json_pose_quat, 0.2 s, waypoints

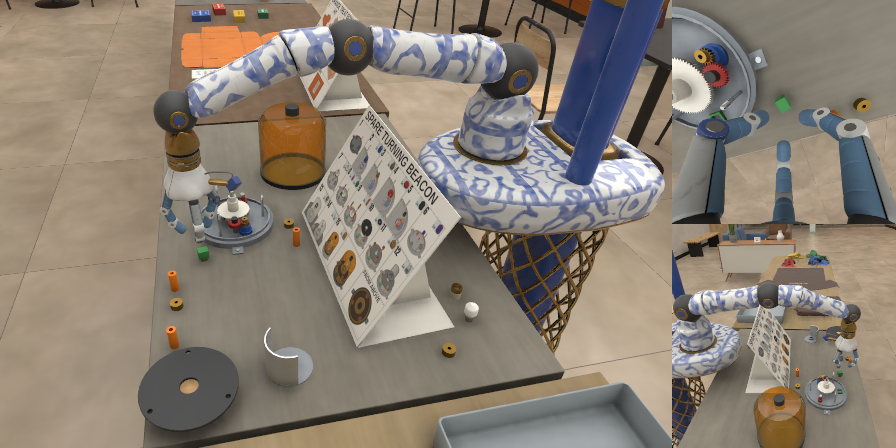R 703 37 83, -1 1 -100, 75 66 0, 40, tips 0 -28 147, 24 14 146, -25 14 146. Base. Camera 635 894 722, -20 -77 -60, -97 23 4
{"arm": {"position": [0.703, 0.037, 0.083], "rotation": [0.005, -0.415, -0.910, -0.003], "gripper": 0.040, "thumb": [0.000, -0.028, 0.147], "index": [0.024, 0.014, 0.146], "middle": [-0.025, 0.014, 0.146]}, "base": [0.000, 0.000, 0.000]}

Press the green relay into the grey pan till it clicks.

{"arm": {"position": [0.702, 0.035, 0.084], "rotation": [0.006, -0.541, -0.841, -0.003], "thumb": [0.000, -0.029, 0.146], "index": [0.025, 0.014, 0.146]}}
